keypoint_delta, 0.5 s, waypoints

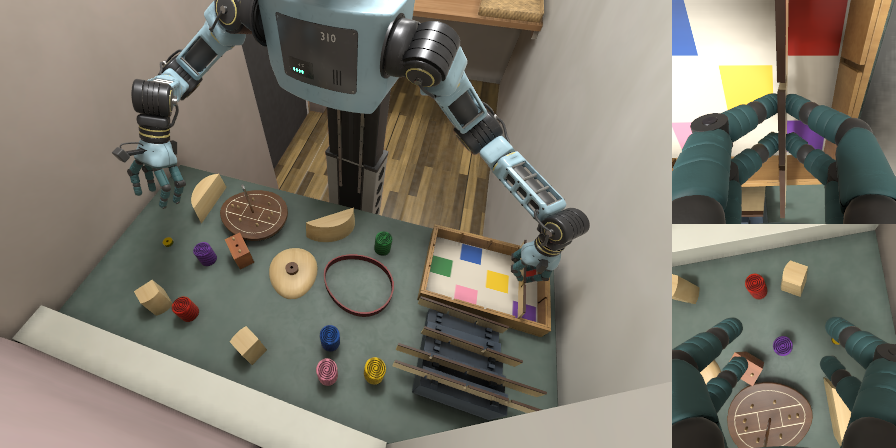R -442 595 507, -24 87 -44, -88 0 48, 63, tips 19 -40 131, 19 40 131, -19 40 131, -19 -40 131. L 495 836 407, 3 100 -2, 94 -4 -33, 0, tips 19 6 130, 19 -8 130, -19 -8 130, -19 6 130. Base. Camera 1769, -2 82 57, 100 3 0

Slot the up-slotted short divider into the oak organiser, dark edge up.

R500500500504500498496500503t500500500i500500500m500500500r500500500 L500506500499501501499501501t500476486i500538470m500536471r500465473 B500500500
